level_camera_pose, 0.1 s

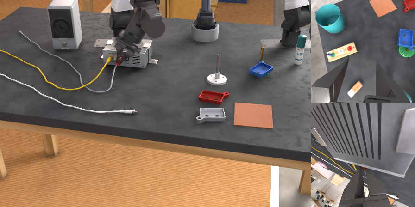R -122 611 1203, -51 85 -14, 85 48 -20, 10. L 490 553 1132, -25 83 -50, -71 20 68, 75. Camera 650, -1 54 84, 100 1 0
R469653551449585486585548480010 L623638533475583450429520568075

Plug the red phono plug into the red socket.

R470653551449585486585548480000
